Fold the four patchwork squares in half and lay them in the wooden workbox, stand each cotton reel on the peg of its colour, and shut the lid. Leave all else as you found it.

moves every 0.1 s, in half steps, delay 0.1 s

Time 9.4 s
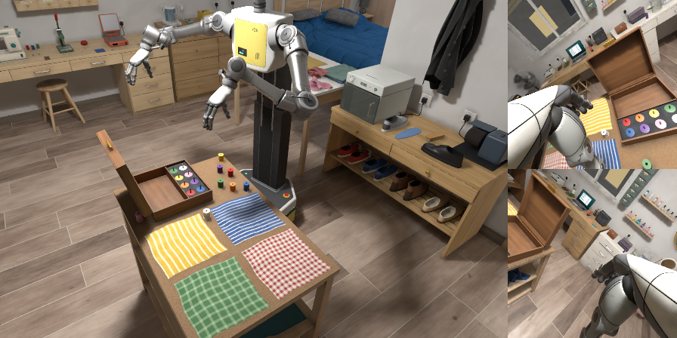C536 R356667678500600500434500425104t509490633i525612635m507613635r489613631e375639784 L461667566500600500566500575104t509510633i525388635m506387635r489387631e556660587

B491538450
B493534456
B493530462
B494525467
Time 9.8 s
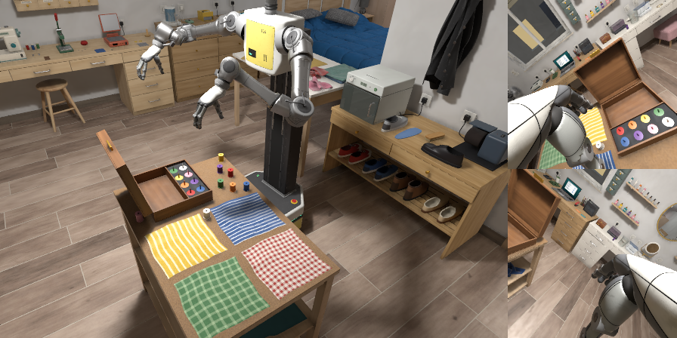C536 R366667694500600500423500436104t509490633i525612635m507613635r489613631e399639796 L453667568500600500577500564104t509510633i525388635m506387635r489387631e550660575

B495520474
B497515480
B498510487
B499505493
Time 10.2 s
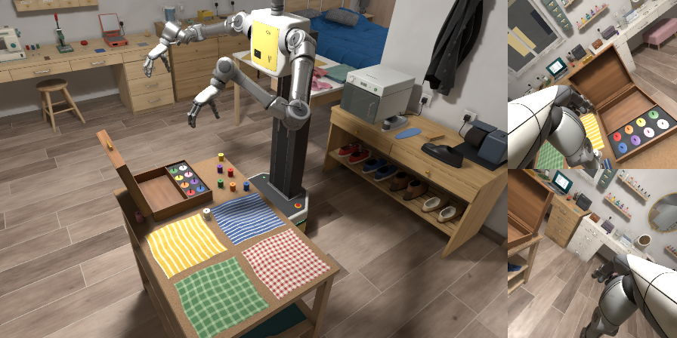C536 R371667701500600500419500442104t509490633i525612635m507613635r489613631e414639801 L449667569500600500581500558104t509510633i525388635m506387635r489387631e545660568

hold
hold
hold
hold
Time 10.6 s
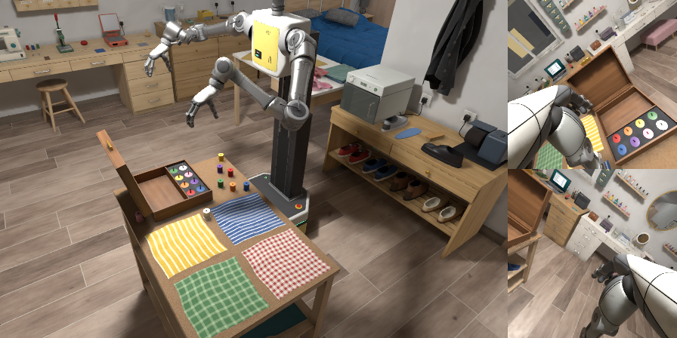C536 R372667703500600500418500443104t509490633i525612635m507613635r489613631e416639802 L447667569500600500582500557104t509510633i525388635m506387635r489387631e545660567

hold
hold
B501503500
B503510500
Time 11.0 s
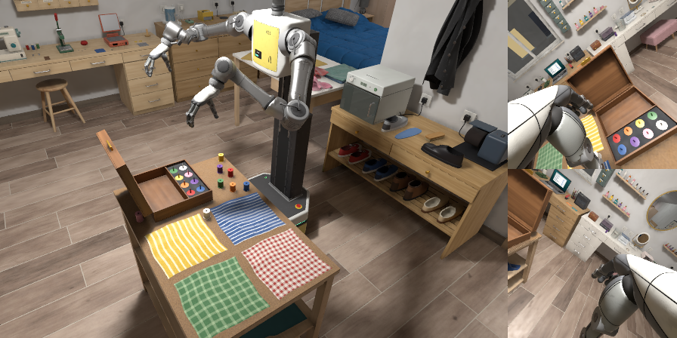C536 R372667703500600500418500443104t509490633i525612635m507613635r489613631e416639802 L447667569500600500582500557104t509510633i525388635m506387635r489387631e545660567

B505520499
B508530499
B510540498
B512548498
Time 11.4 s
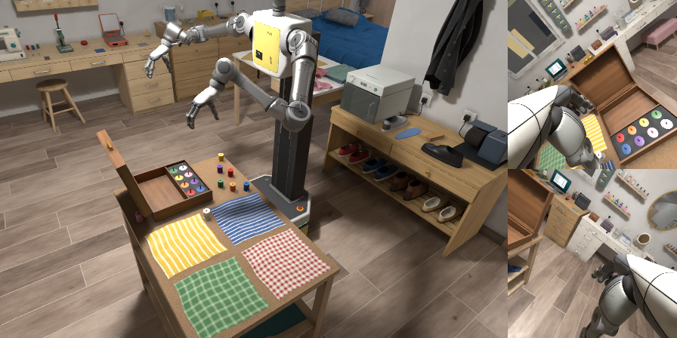C536 R374668697500600500417500444104t509490633i525612635m507613635r489613631e418639794 L449667564500600500583500556104t509510633i525388635m506387635r489387631e547660560

B514555498
B516560498
B517564498
B517567498
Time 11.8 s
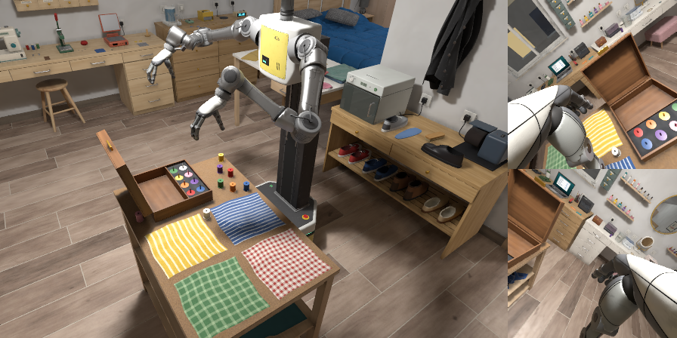C536 R382667676500600500417500444104t509490633i525612635m507613635r489613631e427639774 L457667541500600500583500556104t509510633i525388635m506387635r489387631e554660538

B518569498
B518569497
B518567498
B517564498
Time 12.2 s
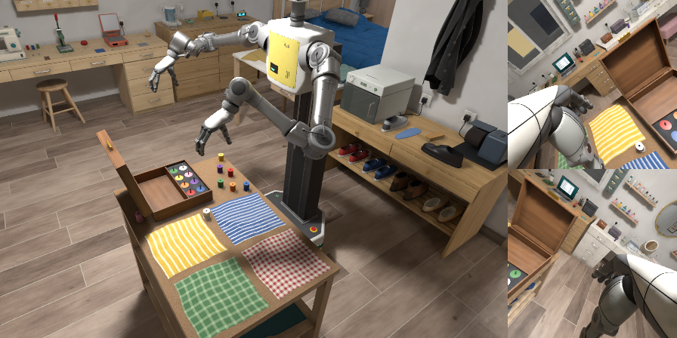C536 R392667649500600500417500445104t509490633i525612635m507613635r489613631e437639747 L465667514500600500583500555104t509510633i525388635m506387635r489387631e563660510

B516560498
B514555498
B512548498
B510540498
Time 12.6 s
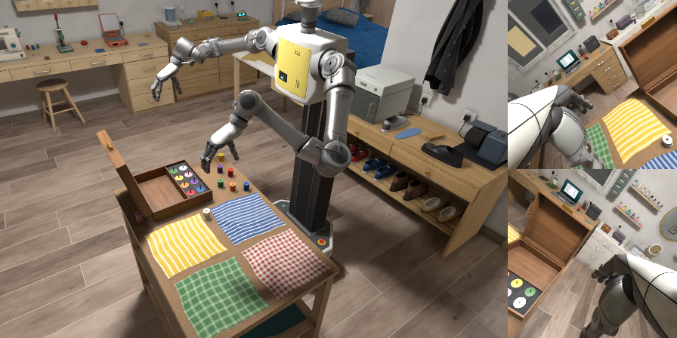C536 R401667625500600500416500445104t509490633i525612635m507613635r489613631e446639723 L473668489500600500584500555104t509510633i525388635m506387635r489387631e570660485

B508531499
B506521500
B503511500
hold
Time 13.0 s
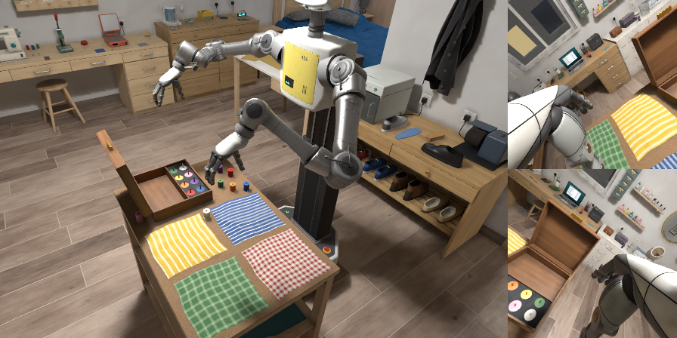C536 R406667611500600500416500445104t509490633i525612635m507613635r489613631e451639710 L478668476500600500584500555104t509510633i525388635m506387635r489387631e574660472

hold
hold
hold
hold
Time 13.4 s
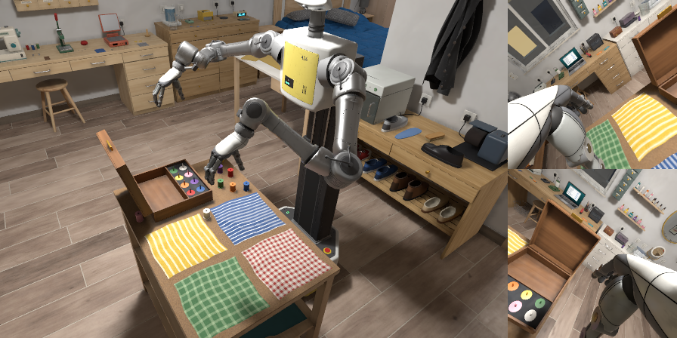C536 R405667612500600500416500445104t509490633i525612635m507613635r489613631e451639709 L477667476500600500584500555104t509510633i525388635m506387635r489387631e575660471

hold
hold
hold
hold
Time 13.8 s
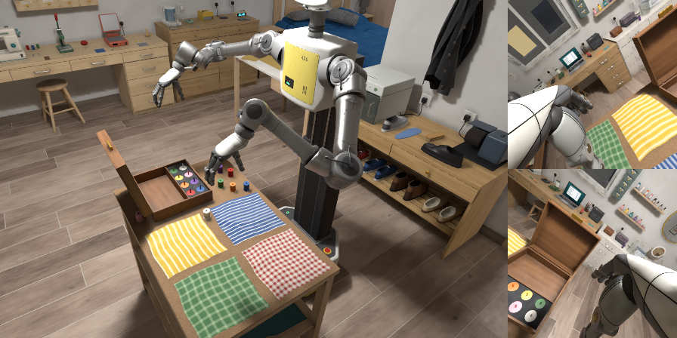C536 R405667611500600500416500445104t509490633i525612635m507613635r489613631e451639709 L478667476500600500584500555104t509510633i525388635m506387635r489387631e575660471

R502502501 L502502501
R503512499e496516495 L503512499e497514501
R503526499e496532495 L503528499e497530501
R503542499e498544496 L503542499e497542501
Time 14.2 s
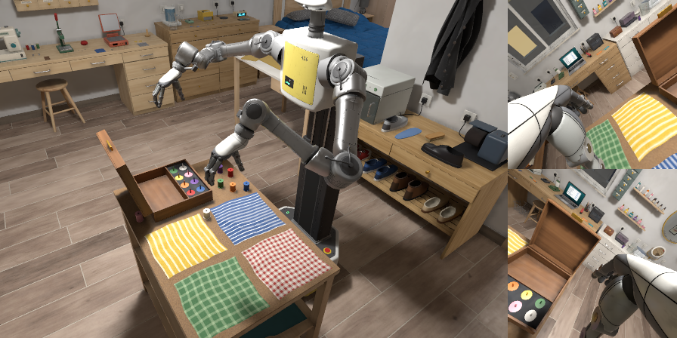C536 R405669612500600500416500445104t509490633i525612635m507613635r489613631e451640709 L477668476500600500584500555104t509510633i525388635m506387635r489387631e575661471

R503550499e501550496 L502552501e501548503
R502550501e501550496 L502552501e501548503
R503544502e499546497 L504544501e499544502
R503540502e498544496 L504538501e497540501
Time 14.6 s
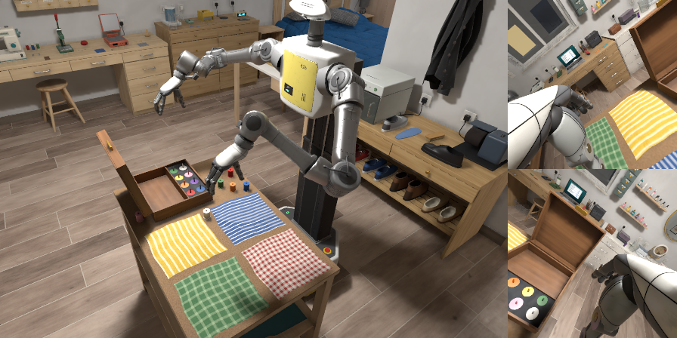C536 R405679611500600500416500445104t509490633i525612635m507613635r489613631e452650709 L477679476500600500584500555104t509510633i525388635m506387635r489387631e575670472

R504538501e498542496 L503536499e496540499
R503538499e496544495 L503538499e496540499
R503538499e496544495 L503540499e496542499
R502542501e498546496 L502542501e497544501
